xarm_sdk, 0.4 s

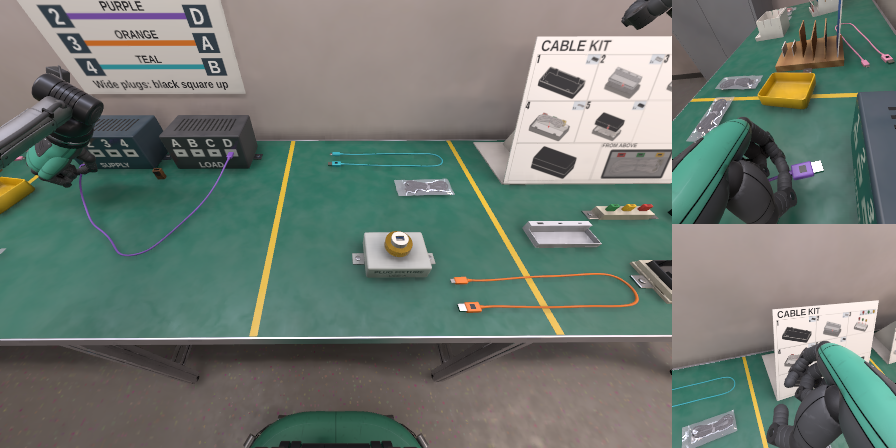R 551 -335 325, 26 33 -90, 78 -63 0, 11, tips 17 29 106, 17 65 107, 6 43 74, -10 40 66, -21 39 60. L 633 581 42, 32 19 -93, 51 -86 0, 0, tips 18 -39 107, 20 -49 108, 7 -45 63, -10 -43 55, -22 -42 51. Base. Head 0 35. Camera 193 0 388, 65 0 -76, 0 -100 0
right.set_servo_cartesian([550.5, -335.0, 324.6, -179.7, -25.2, 51.2])
right.set_gripper_position(95)
right.move_thumb(17.1, 28.7, 106.3)
right.move_index(17.5, 65.3, 107.5)
right.move_middle(6.2, 43.5, 74.4)
right.move_ring(-10.1, 40.3, 66.3)
right.move_little(-21.3, 39.4, 59.9)
left.set_servo_cartesian([633.2, 580.9, 41.9, -179.8, -21.8, 30.4])
left.set_gripper_position(0)
left.move_thumb(18.0, -38.8, 106.7)
left.move_index(19.6, -49.5, 108.0)
left.move_middle(6.9, -45.1, 63.1)
left.move_ring(-9.7, -43.4, 55.4)
left.move_little(-22.0, -41.9, 50.9)
base.move(0.0, 0.0, 0.0)
head.move(0.0, 35.4)

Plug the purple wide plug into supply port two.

right.set_servo_cartesian([550.3, -335.0, 324.7, -179.7, -25.2, 51.2])
right.set_gripper_position(96)
right.move_thumb(17.1, 28.1, 106.3)
right.move_index(17.3, 65.1, 107.8)
right.move_middle(6.2, 43.5, 74.1)
right.move_ring(-10.1, 40.3, 66.4)
right.move_little(-20.7, 39.4, 59.3)
left.set_servo_cartesian([637.6, 581.5, 42.1, -179.9, -22.6, 30.1])
left.move_thumb(19.9, -57.8, 93.7)
left.move_index(23.4, -31.6, 93.0)
left.move_middle(6.9, -45.2, 63.2)
left.move_ring(-9.8, -43.7, 55.2)
left.move_little(-21.4, -41.2, 51.2)
base.move(0.0, 0.1, 0.0)
